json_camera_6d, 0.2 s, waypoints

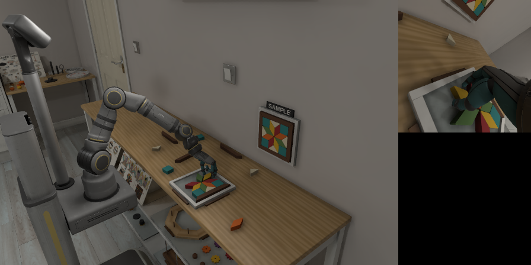R 44 182 1291, 8 90 43, 84 17 -52, 22, tips 12 15 105, 13 62 106, 5 37 57. Base. Camera 764, -5 -90 -44
{"arm": {"position": [0.044, 0.182, 1.291], "rotation": [0.537, -0.400, 0.742, 0.840, 0.171, -0.516], "gripper": 0.022, "thumb": [0.012, 0.015, 0.105], "index": [0.013, 0.062, 0.106], "middle": [0.005, 0.037, 0.057]}, "base": [0.000, 0.000, 0.000]}

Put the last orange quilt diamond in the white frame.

{"arm": {"position": [0.049, 0.178, 1.297], "rotation": [0.537, -0.401, 0.742, 0.840, 0.170, -0.516], "gripper": 0.022, "thumb": [0.013, 0.015, 0.104], "index": [0.013, 0.063, 0.106], "middle": [0.005, 0.037, 0.061]}, "base": [0.000, 0.000, 0.000]}
